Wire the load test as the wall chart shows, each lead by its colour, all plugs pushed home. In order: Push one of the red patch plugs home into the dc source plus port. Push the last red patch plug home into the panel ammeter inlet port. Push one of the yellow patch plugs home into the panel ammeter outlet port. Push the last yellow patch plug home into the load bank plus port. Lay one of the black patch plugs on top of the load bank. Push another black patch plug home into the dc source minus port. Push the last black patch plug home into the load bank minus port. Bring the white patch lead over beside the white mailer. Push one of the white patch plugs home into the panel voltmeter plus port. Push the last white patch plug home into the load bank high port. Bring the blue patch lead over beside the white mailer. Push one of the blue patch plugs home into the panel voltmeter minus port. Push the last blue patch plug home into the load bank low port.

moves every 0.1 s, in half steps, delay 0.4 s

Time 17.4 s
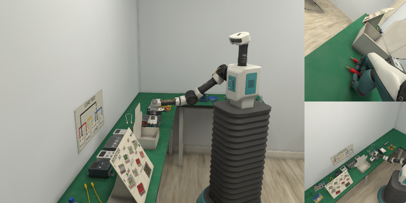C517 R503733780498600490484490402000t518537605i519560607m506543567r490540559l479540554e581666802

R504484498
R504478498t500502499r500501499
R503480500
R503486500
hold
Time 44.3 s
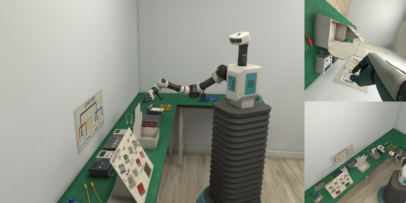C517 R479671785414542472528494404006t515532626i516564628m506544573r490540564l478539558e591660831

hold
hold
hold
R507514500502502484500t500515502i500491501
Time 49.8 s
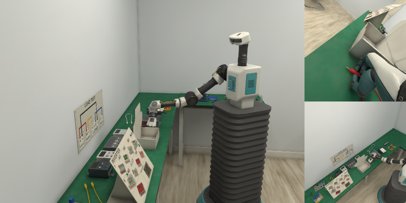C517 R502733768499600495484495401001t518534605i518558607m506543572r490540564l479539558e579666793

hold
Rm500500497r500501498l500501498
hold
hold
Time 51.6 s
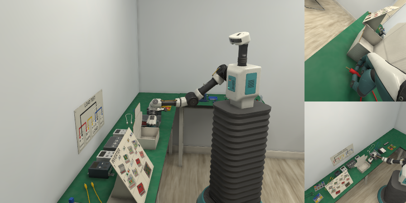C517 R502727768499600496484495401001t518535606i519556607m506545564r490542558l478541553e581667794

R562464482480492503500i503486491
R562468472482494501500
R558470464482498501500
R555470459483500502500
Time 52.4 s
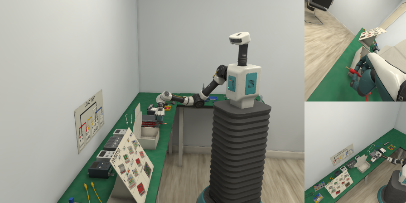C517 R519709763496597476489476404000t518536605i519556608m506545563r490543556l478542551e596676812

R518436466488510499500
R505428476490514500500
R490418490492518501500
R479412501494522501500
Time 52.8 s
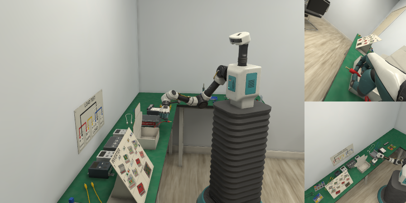C517 R528701753495594466486466407000t518536606i519556608m506545563r490543556l478542551e604679816

R467404510494524501500
R462398514496526502500
R461388515496526502500
R462382516496528502500
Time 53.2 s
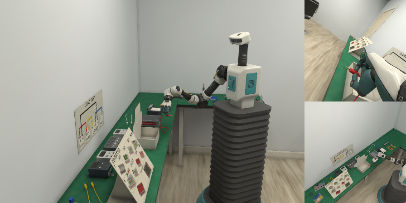C517 R527686750491592461476460411000t518536606i519556608m506545563r490543556l478542551e605679819

R465376519493528502500
R468374518492526504500
R471374518489526504500
R473374519488526506500
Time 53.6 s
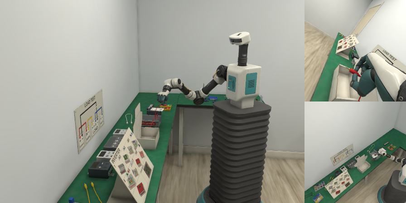C517 R519665753483590461461457418000t518536606i519556608m506545563r490543556l478542551e598673822

R474374518486524505500
R473374515485522506500
R473372515484522508500
R473376515483520509500
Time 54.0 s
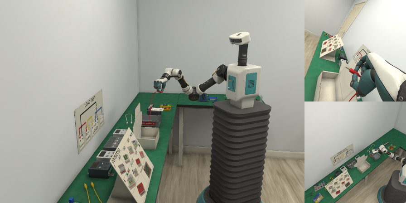C517 R512640757474587459447451430000t518536606i519556608m506545563r490543556l478542551e589664823

R474376518480520510500
R471374521480520510500
R470380522480518510500
R470388522480516510500
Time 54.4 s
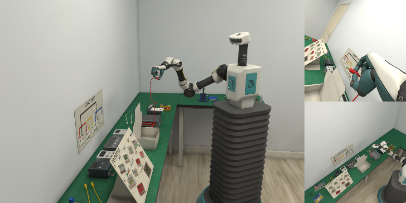C517 R505614761463581455440442445000t518536606i519556608m506545563r490543556l478542551e579655820

R476410522483514509500
R482430517487510507500
R491460508492506504500
R499482502
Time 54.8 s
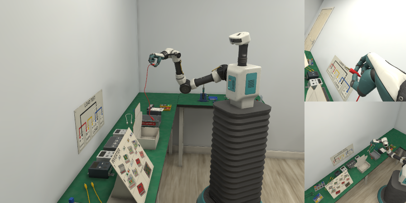C517 R498589765452572449438432462000t518536606i519556608m506545563r490543556l478542551e570645812

hold
hold
hold
hold
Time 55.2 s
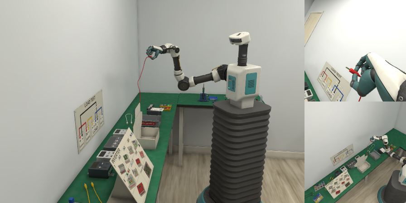C517 R494578768447566447438427471000t518536606i519556608m506545563r490543556l478542551e566637808

R505496496
hold
hold
hold
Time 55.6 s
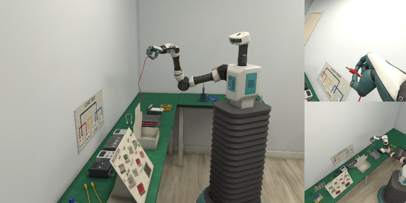C517 R494578768446565447438427472000t518536606i519556608m506545563r490543556l478542551e566637808

hold
hold
hold
hold
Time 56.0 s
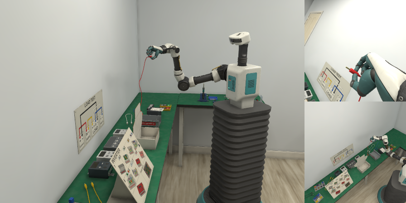C517 R494578768446565447438427472000t518536606i519556608m506545563r490543556l478542551e566638808

hold
hold
hold
hold
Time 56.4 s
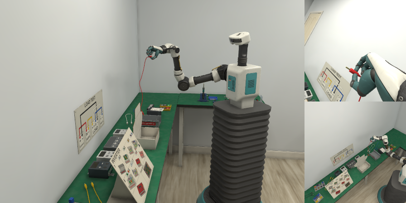C517 R494578768446565447438427472000t518536606i519556608m506545563r490543556l478542551e566638808

hold
hold
Ri503485490m500501500
hold
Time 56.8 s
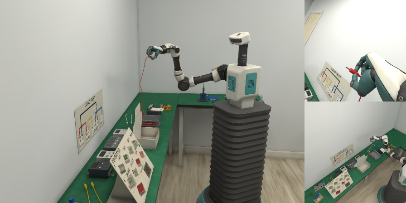C517 R494578768446565447438427472000t518536606i519556608m506545563r490543556l478542551e566638808

hold
hold
hold
hold
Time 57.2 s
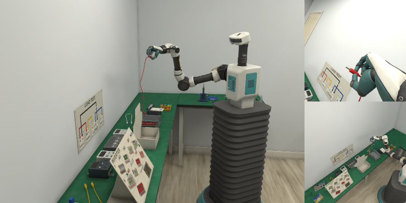C517 R494578768446565447438427472000t518536606i519556608m506545563r490543556l478542551e566638808

hold
hold
hold
hold
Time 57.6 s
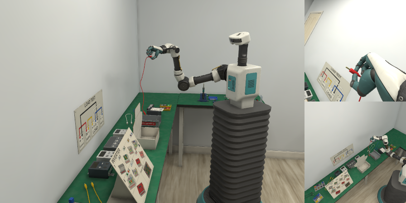C517 R494578768446565447438427472000t518536606i519556608m506545563r490543556l478542551e566638808

hold
hold
hold
hold
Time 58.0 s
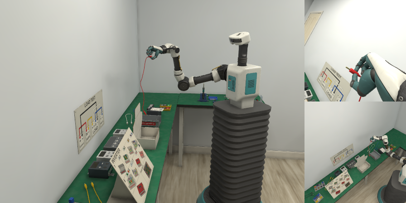C517 R494578768446565447438427472000t518536606i519556608m506545563r490543556l478542551e566638808

hold
hold
hold
hold
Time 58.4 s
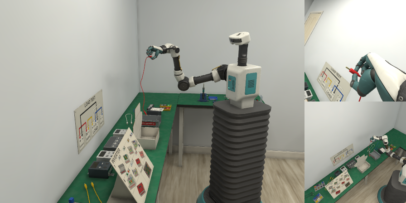C517 R494578768446565447438427472000t518536606i519556608m506545563r490543556l478542551e566638808

hold
hold
hold
hold
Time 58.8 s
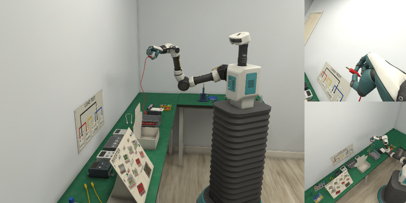C517 R494578768446565447438427472000t518536606i519556608m506545563r490543556l478542551e566638808

hold
B502504499
B505510498
R505496494 B509518496
R504494488502500501500 B512525495
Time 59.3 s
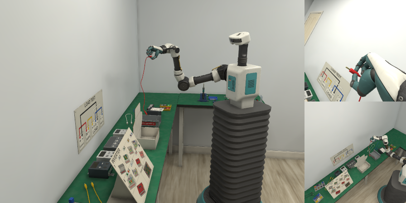C517 R494578768446565447438427472000t518536606i519556608m506545563r490543556l478542551e566638808

B516532493
B519537492
R500498497 B522543491
B524548490
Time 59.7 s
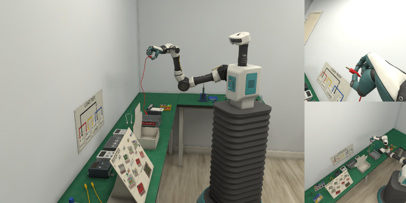C517 R494578766446565447438426473000t518536606i519556608m506545563r490543556l478542551e566638804

B526553489
B528556488
B530559487
B532562487
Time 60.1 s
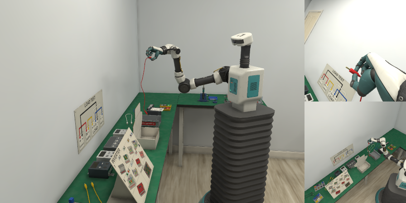C517 R494577753445565448438426473000t518536606i519556608m506545563r490543556l478542551e565638788

Rt502513494 B532563487
B532564486
B532563486
B533564486
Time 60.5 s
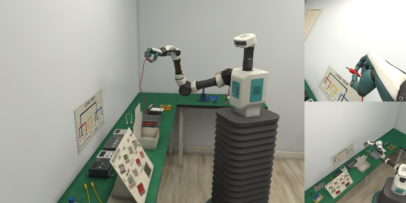C517 R491578731443565450437426476000t518536606i519556608m506545563r490543556l478542551e564638766

B531561487
B529558488
B528556488
B527553489
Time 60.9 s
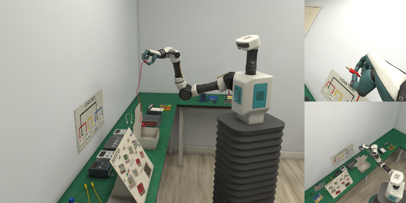C517 R487578707441565453436426478000t518536606i519556608m506545563r490543556l478542551e562638739

B524548490
B522544491
B519538492
B516532493
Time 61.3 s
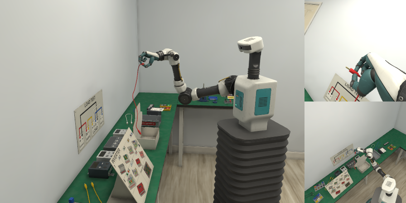C517 R482578685439565455435426481000t518536606i519556608m506545563r490543556l478542551e559638715

B513525494
B510519496
B506512497
B502505499
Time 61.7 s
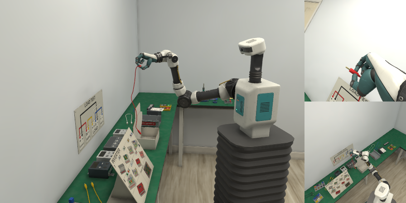C517 R478578668438565457435426483000t518536606i519556608m506545563r490543556l478542551e556638696

R506496499
hold
hold
hold
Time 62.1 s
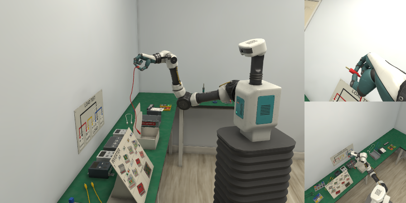C517 R476578661437565458434426484000t518536606i519556608m506545563r490543556l478542551e554638688

hold
hold
hold
hold
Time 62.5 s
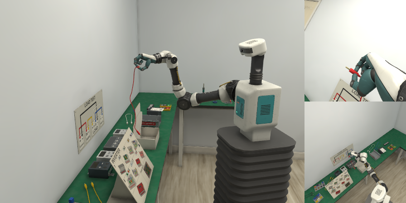C517 R477578662437565458434426484000t518536606i519556608m506545563r490543556l478542551e554638688

hold
hold
hold
hold
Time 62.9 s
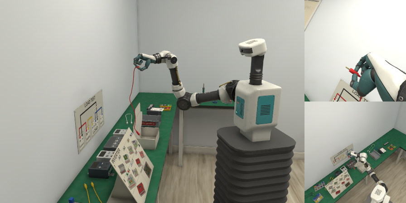C517 R476578661437565458434426484000t518536606i519556608m506545563r490543556l478542551e554638687

hold
hold
hold
hold
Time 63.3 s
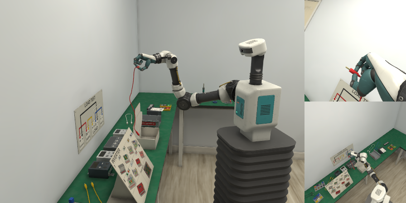C517 R476578661437565458434426484000t518536606i519556608m506545563r490543556l478542551e554638687

R500500503511498506500
R498506509523496510500
R496512515536492515500
R497516520544490519500
